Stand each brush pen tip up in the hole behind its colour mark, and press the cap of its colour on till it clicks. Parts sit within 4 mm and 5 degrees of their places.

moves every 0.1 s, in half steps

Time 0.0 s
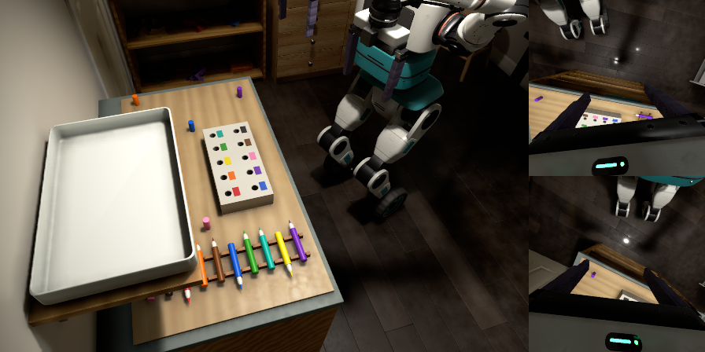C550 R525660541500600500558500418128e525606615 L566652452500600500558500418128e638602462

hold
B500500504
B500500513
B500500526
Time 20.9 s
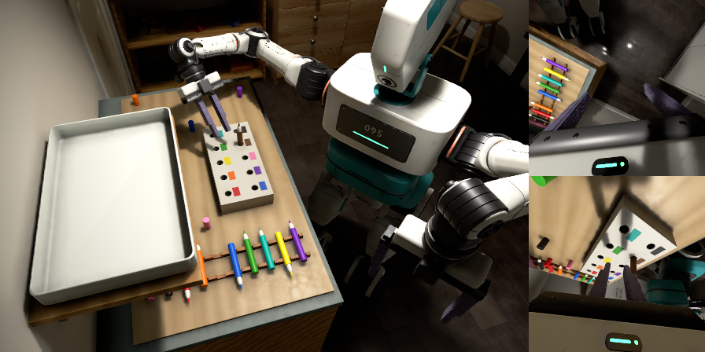C550 R467705460541576450576502564031e492676544 L564666319500600500579500439128e630616349

R460524409494516499500
R465528401494516497500e457488464
R468528394492516497500e456492460
R468524392492516497500
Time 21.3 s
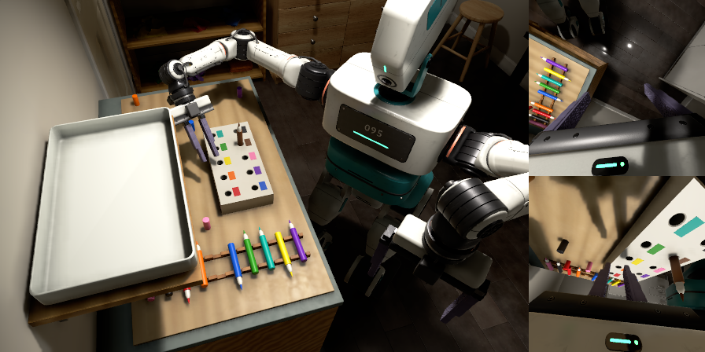C550 R459710438537572442583502556031e482673536 L564665319500600500579500439128e630616349

R472520392492516497500
R474514390492516497500
R476508390492516497500
R478502390492516497500
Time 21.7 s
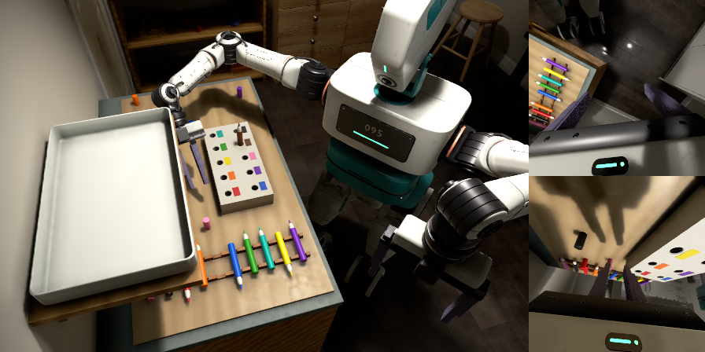C550 R453713414532568434589502546031e472668524 L564666319500600500579500439128e630616349

R480500387492516497500
R478500388489514495500
R476500390489514495500
R474500390489514495500
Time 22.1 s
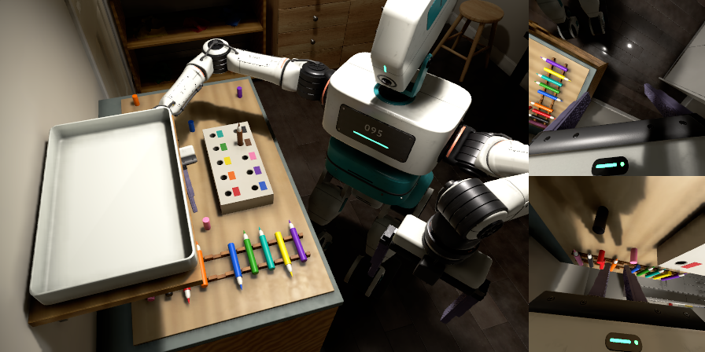C550 R447713390528562427593501537031e463666509 L564666319500600500579500439128e630616349

R470504390492514497500e476492414
R466508393494512497500
R463512403498512500500
R464516415502510502500
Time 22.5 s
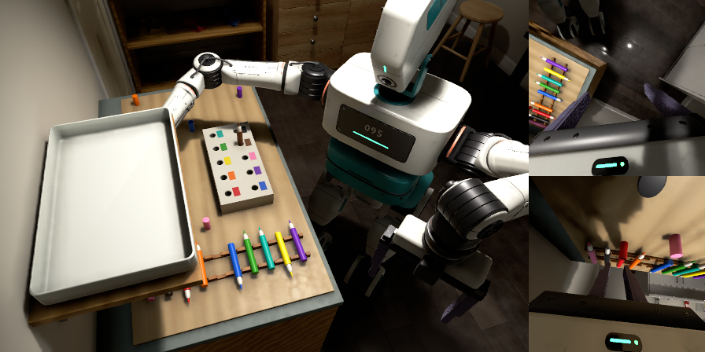C550 R439716369523560423596500529031e459665489 L564666319500600500579500439128e630616349

R472512432502508502500
R482510453502506500500
R488504477
R495502492
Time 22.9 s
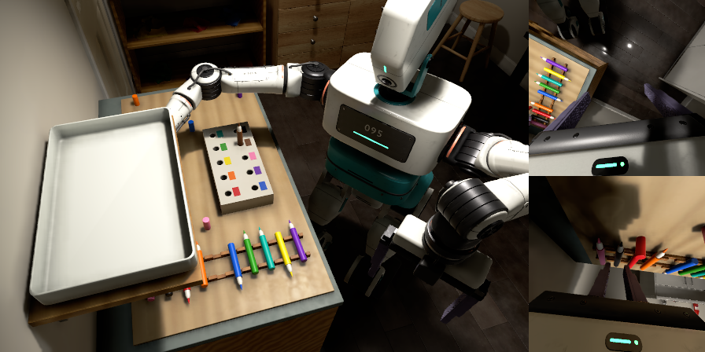C550 R436717360521561424596500526031e458666477 L564666319500600500579500439128e630616349

hold
hold
R501516494
R505532484502500502500
